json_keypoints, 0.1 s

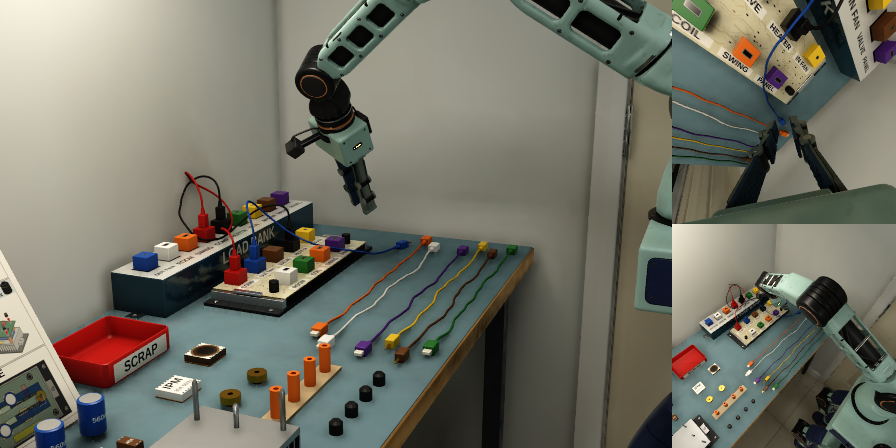R 603 -191 120, -1 -54 -84, 84 -46 29, 23. Base. Camera 20 1166 479, 41 -87 -27, -91 -42 -1
{"arm": {"points": [604.5, -125.7, 220.4, 585.0, -180.8, 113.4, 621.2, -200.6, 125.7]}, "base": [0.0, 0.0, 0.000]}

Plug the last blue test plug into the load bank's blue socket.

{"arm": {"points": [608.3, -138.3, 181.7, 573.8, -204.0, 84.9, 613.3, -219.9, 91.2]}}
